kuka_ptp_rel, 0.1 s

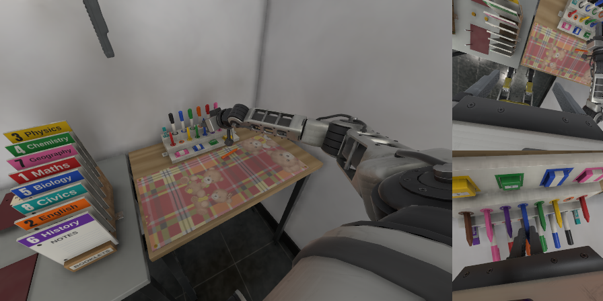R joints 54 56 -61 83 -135 29 30, 652 -333 97, 86 14 -50, -16 99 0, 10. L joints 131 1 -96 55 -53 109 -122, 433 -11 420, 0 0 -100, 0 -100 0, 110. Torso joints 338. Base. Head -36 40. Camera 109 -49 459, 62 -45 -64, -58 -81 0

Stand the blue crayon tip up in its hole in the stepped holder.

R: PTP_REL {A1 -0.56, A2 -0.30, A3 0.06, A4 -0.47, A5 -0.50, A6 -0.57, A7 0.14}
R: GRIP(7.1)
